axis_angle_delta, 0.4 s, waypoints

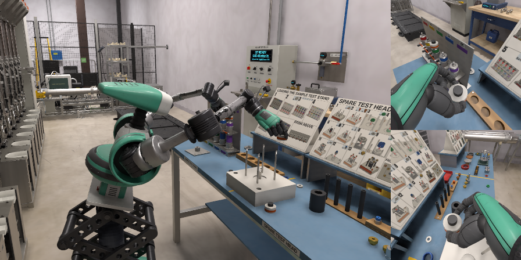R 710 -166 1069, 57 11 -81, 18 -98 0, 24, tips 15 19 124, 15 72 125, 6 45 63, -10 42 56, -22 42 51. L 615 261 1072, 56 -10 -82, -17 -99 1, 24, tips 15 -19 124, 15 -72 125, 6 -45 62, -10 -42 56, -22 -42 51. Base. Camera 84 -1297 1407, 21 95 -25, 98 -22 0

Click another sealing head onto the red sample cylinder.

right position: -0.1 0.1 0.1; rotation: -0.85 -0.44 -0.29 0.1; gripper: 0.9; thumb: 0.1 1.8 -0.3; index: 0.2 -1.7 -0.4; middle: 0.0 0.0 0.0; ring: 0.0 0.0 0.0; little: 0.0 0.0 0.0
left position: -0.1 0.1 0.0; rotation: -0.84 -0.46 -0.29 0.1; gripper: 0.9; thumb: 0.1 -1.8 -0.4; index: 0.2 1.8 -0.5; middle: 0.0 0.0 0.0; ring: 0.0 0.0 0.0; little: 0.0 0.0 0.0
base: -1.8 9.4 3.2
